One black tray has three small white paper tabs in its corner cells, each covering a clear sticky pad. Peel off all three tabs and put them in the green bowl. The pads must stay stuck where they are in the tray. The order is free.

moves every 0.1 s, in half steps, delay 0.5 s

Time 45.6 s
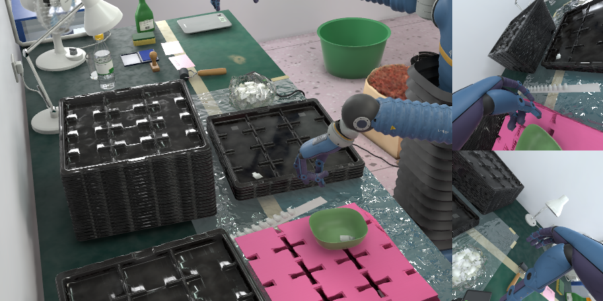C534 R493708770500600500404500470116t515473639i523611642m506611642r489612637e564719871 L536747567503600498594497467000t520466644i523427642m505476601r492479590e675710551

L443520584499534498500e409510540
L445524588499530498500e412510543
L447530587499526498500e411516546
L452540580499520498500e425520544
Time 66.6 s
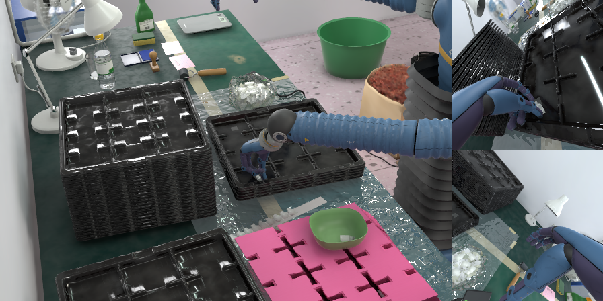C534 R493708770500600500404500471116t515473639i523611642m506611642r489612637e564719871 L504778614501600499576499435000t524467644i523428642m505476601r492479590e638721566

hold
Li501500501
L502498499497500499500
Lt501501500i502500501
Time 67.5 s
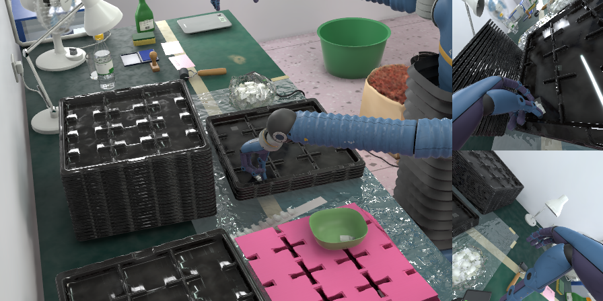C534 R493708770500600500404500471116t515473639i523611642m506611642r489612637e564719871 L504778614501600499576498435000t524467644i523428643m505476601r492479590e638721566

Li498508500
Lt500499500i500509502
Lt501499500
Li501503501
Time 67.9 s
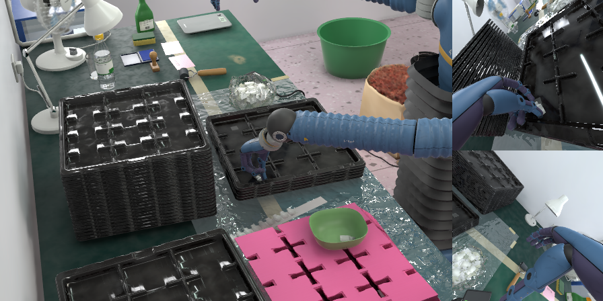C534 R493708770500600500404500471116t515473639i523611642m506611642r489612637e564719871 L504779614501600499576498435000t524467644i524428642m505476601r492479590e638721566

hold
Lt500501500
hold
hold
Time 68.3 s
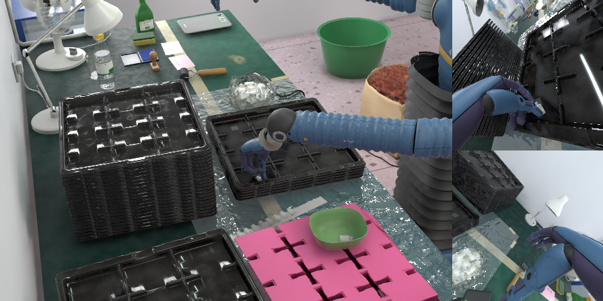C534 R493708770500600500404500471116t515473639i523611642m506611642r489612637e564719871 L504778614501600499576498435000t523467644i523436643m505476601r492479590e638721567

hold
hold
L502500499499500498500
L502500499497500497500
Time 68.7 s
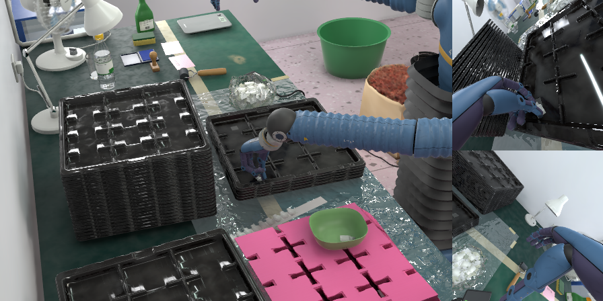C534 R493708770500600500404500471116t515473639i523611642m506611642r489612637e564719871 L504778614501600499576498435000t524467644i523437643m505476601r492479590e638721567

L502500499496500495500
hold
hold
L504502498
hold
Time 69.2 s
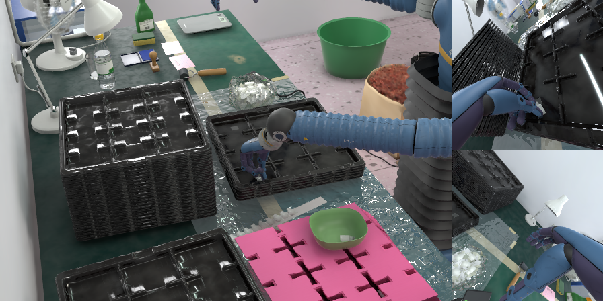C534 R493708770500600500404500471116t515473639i523611642m506611642r489612637e564719871 L504778614502600498576498435000t524467644i523437643m505476601r492479590e637721567

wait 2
L504500498501500502500
L505500498502500504500
L505500498504500505500
L505500498505500507500
L504498498
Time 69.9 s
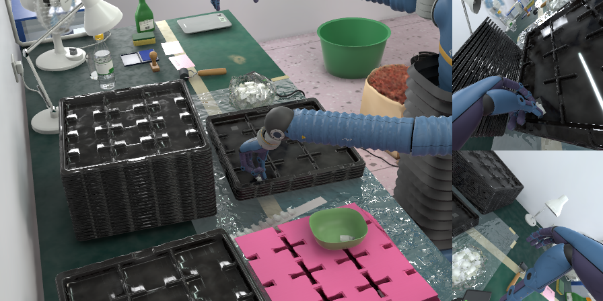C534 R493708770500600500404500471116t515473639i523611642m506611642r489612637e564719871 L504778614503600497576496435000t524467644i523437643m505476601r492479590e637720567

hold
Li500501500
Li500503500
Li500505500
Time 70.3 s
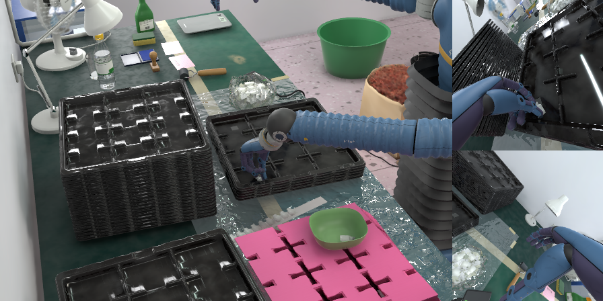C534 R493708770500600500404500471116t515473639i523611642m506611642r489612637e564719871 L504778614500600500576500435000t524467644i523437643m505476601r492479590e639722566

Li499505500
hold
hold
Li500501500
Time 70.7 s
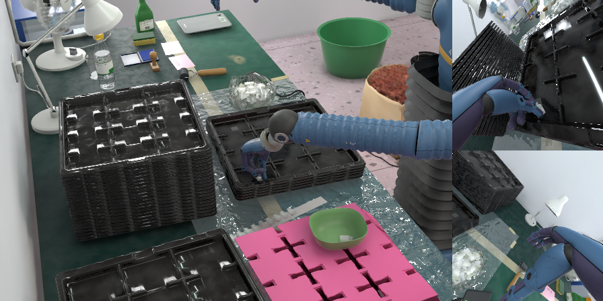C534 R493708770500600500404500471116t515473639i523611642m506611642r489612637e564719871 L504778614499600500576501435000t524467644i523438643m505476601r492479590e639722566

Li499497500
Li498490499
Li497491499
L502498499t499499500i498492498
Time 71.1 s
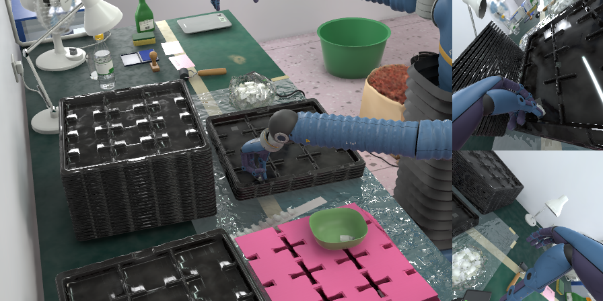C534 R493708770500600500404500471116t515473639i523611642m506611642r489612637e564719871 L504778614499600500576501435000t524467644i522442643m505476601r492479590e639722566

Li501493500
Lt498499500i502497501
Lt498499500i502500502
Li501502501
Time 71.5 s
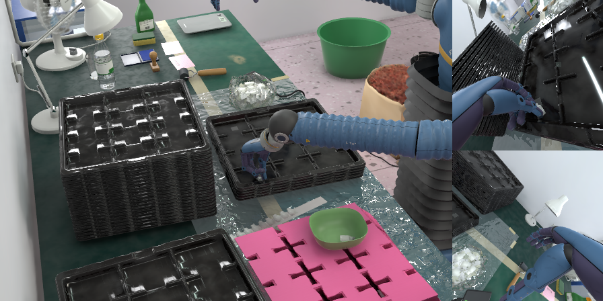C534 R493708770500600500404500471116t515473639i523611642m506611642r489612637e564719871 L504778614499600500576501435000t524467644i520434642m505476601r492479590e639722566

Lt500499500i502503501
Lt502499500i502504501
Lt503499500
Lt501501500
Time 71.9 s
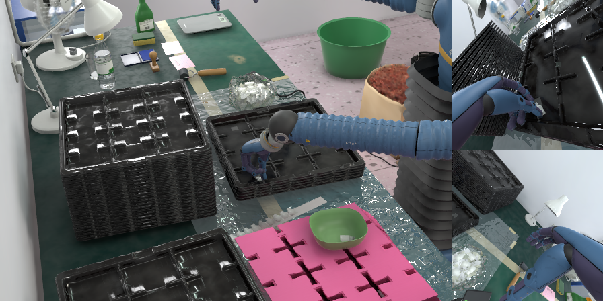C534 R493708770500600500404500471116t515473639i523611642m506611642r489612637e564719871 L504778614499600500576501435000t523467644i522430642m505476601r492479590e639722566

Li499500500
Li498498500
Li497496499
L502500499499500498500i496494499
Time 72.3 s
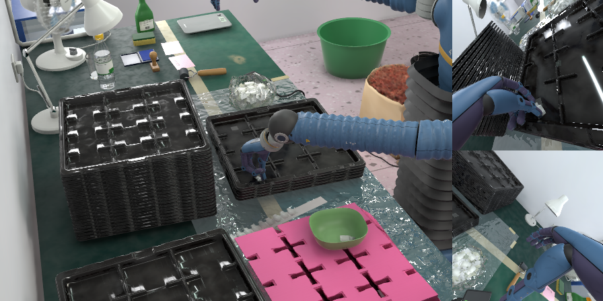C534 R493708770500600500404500471116t515473639i523611642m506611642r489612637e564719871 L504778614499600500576501435000t524466644i524433644m505476601r492479590e639722566

Li497493499
Li500494500
Li504497501
Li505502501
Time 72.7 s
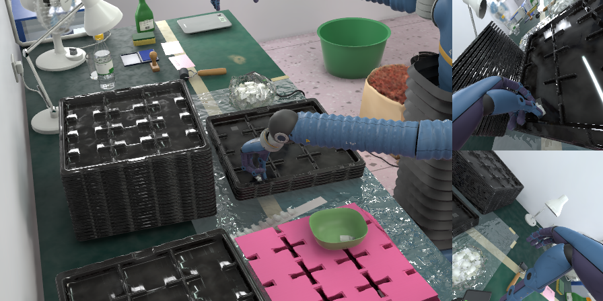C534 R493708770500600500404500471116t515473639i523611642m506611642r489612637e564719871 L504778614499600500576501435000t524467644i522433643m505476601r492479590e639722566

Lt499500500i504507501
Lt499499500i501509500
Li501511501
Li501511500
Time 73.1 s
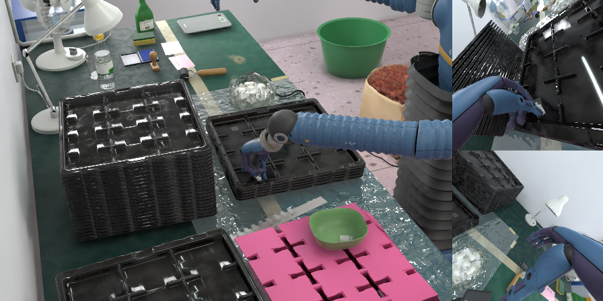C534 R493708770500600500404500471116t515473639i523611642m506611642r489612637e564719871 L504779614500600500576500435001t524467644i521426643m505476601r492479590e639722566

Lt501501500i500512499
Li498515497
hold
hold
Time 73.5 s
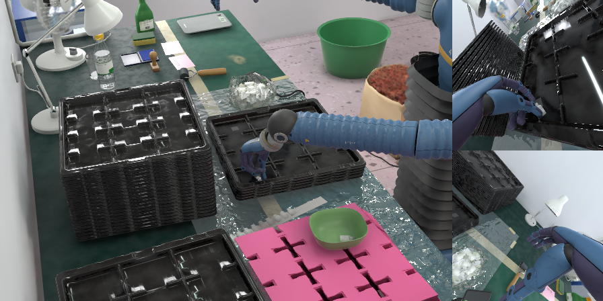C534 R493708770500600500404500471116t515473639i523611642m506611642r489612637e564719871 L504778614500600500576500435000t523466644i525431644m505476601r492479590e639722566

hold
hold
hold
hold
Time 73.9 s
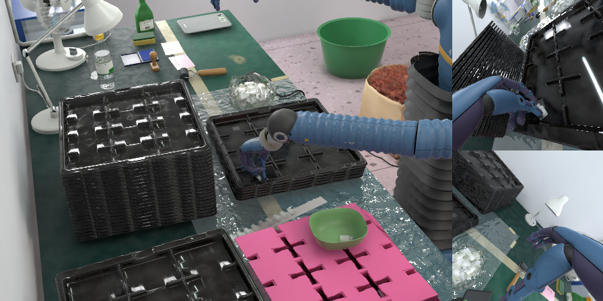C534 R493708770500600500404500471116t515473639i523611642m506611642r489612637e564719871 L504778614500600500576501435000t524467644i527437645m505476601r492479590e639722566

Li501496500
Li502489500
Li501490500
Li500488500
Li499487501
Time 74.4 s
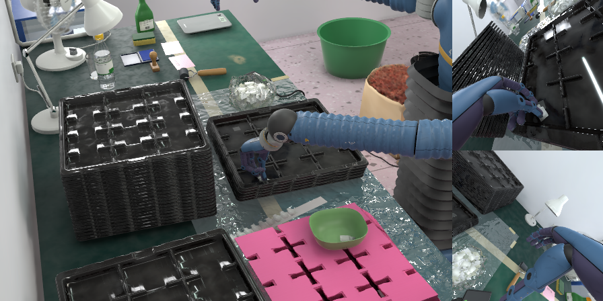C534 R493708770500600500404500471116t515473639i523611642m506611642r489612637e564719871 L504778614500600501576501435000t524467644i526439645m505476601r492479590e639722566

R502496499
Li500496502
L502500499i501506502
Li503509502
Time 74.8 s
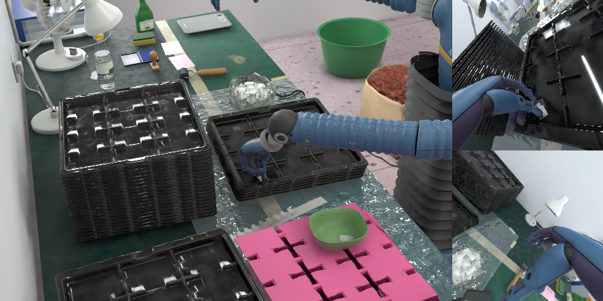C534 R493708770500600500404500470116t515473639i523611642m506611642r489612637e564719871 L504778614500600500576500435000t524467644i527430644m505476601r492479590e639722566

Li504511501
Li501515499
R503496501 L504504500i498514496
Li497506497
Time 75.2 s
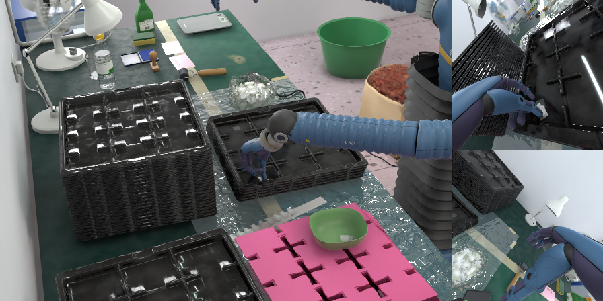C534 R493708770500600500404500471116t515473639i523611642m506611642r489612637e564719871 L504778614500600500576500435002t524467644i526424645m505476601r492479590e639722566

L504498498i496495499
R504496498 L505492496501500502500i497491499
L506488493502500504500i497489499
L508486494502500504500i498493499
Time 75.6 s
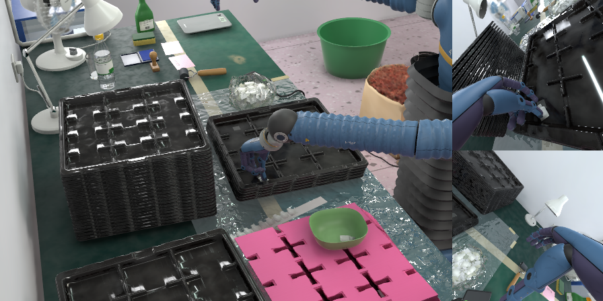C534 R493708770500600500404500471116t515473639i523611642m506611642r489612637e564719871 L504778614500600501576501435000t524467644i529438645m505476601r492479590e639722566

R502496499 L507488497502500504500i498498500
Li499501500
L504496498503500501500
Li500500499
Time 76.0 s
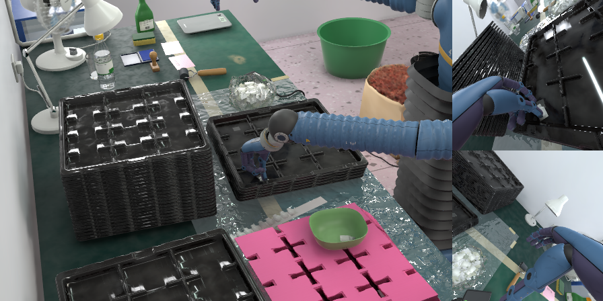C534 R493708770500600500404500470116t515473639i523611642m506611642r489612637e564719871 L505777613499600501576502435000t524467644i525430643m505476601r492479590e640722565

L502498499
hold
hold
hold
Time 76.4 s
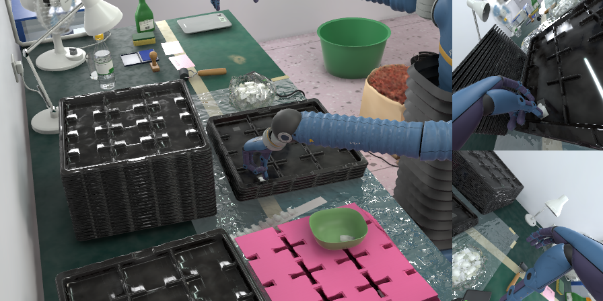C534 R493708770500600500404500471116t515473639i523611642m506611642r489612637e564719871 L505776613497600502576504435000t524467644i524428643m505476601r492479590e641722564

hold
L506500499501506502500
L511502500502510504500
L509506500
L504504500
L503502501500502500500
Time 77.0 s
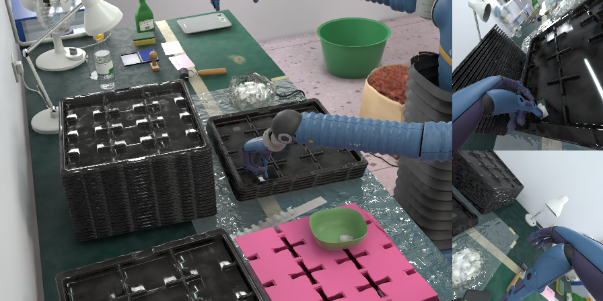C534 R493708770500600500404500471116t515473639i523611642m506611642r489612637e564719871 L505776613497600503576504435000t524467644i524428642m505476601r492479590e641723564

L503500501
hold
hold
L500498500t499499500
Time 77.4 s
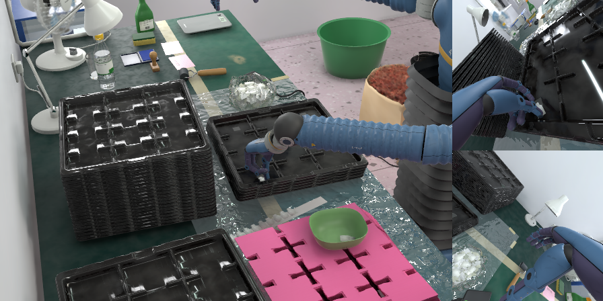C534 R493708770500600500404500471116t515473639i523611642m506611642r489612637e564719871 L506778613496600504573506432000t524467644i524428642m505476601r492479590e643725564

L499498503
L497498503e492498506
L497498503t500499500
hold
Lt501498500
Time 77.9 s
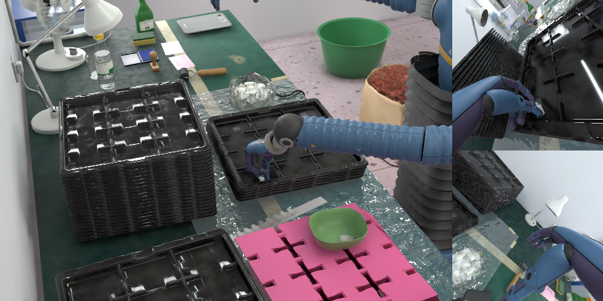C534 R493708770500600500404500471116t515473639i523611642m506611642r489612637e564719871 L506778613496600504573505431000t524467644i524428642m505476601r492479590e642725564

hold
Lt502498500
L503496501
hold
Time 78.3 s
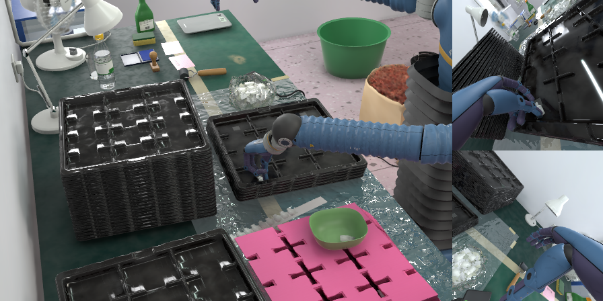C534 R493708770500600500404500471116t515473639i523611642m506611642r489612637e564719871 L505778614496600504573505431000t523466644i524428642m505476601r492479590e641724564

Lt500498500
hold
Lt499498500i499508500
Lt498499500i500510501
Lt498499499i500510500
Li500508500
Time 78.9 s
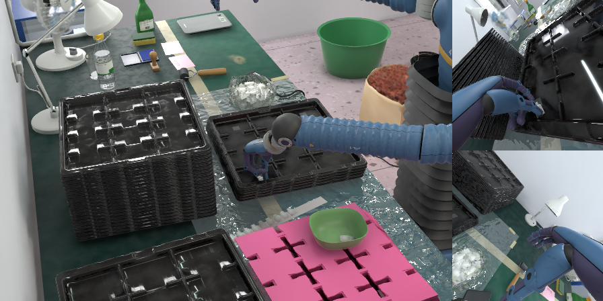C534 R493708770500600500404500471116t515473639i523611642m506611642r489612637e564719871 L505778614496600504573505431000t525465644i524428642m505476601r492479590e641724564

hold
Lt500503500i499506499
Lt501507501i499506498
Lt502511501
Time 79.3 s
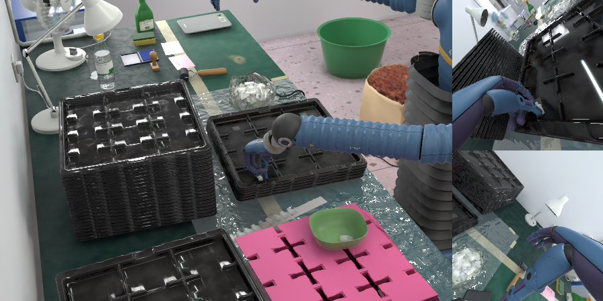C534 R493708770500600500404500471116t515473639i523611642m506611642r489612637e564719871 L506778614496600504573505431000t523464644i523436643m505476601r492479590e641724564

Lt503512501
Li501498500
Lt501502500i501494501
Lt499494499i502490502
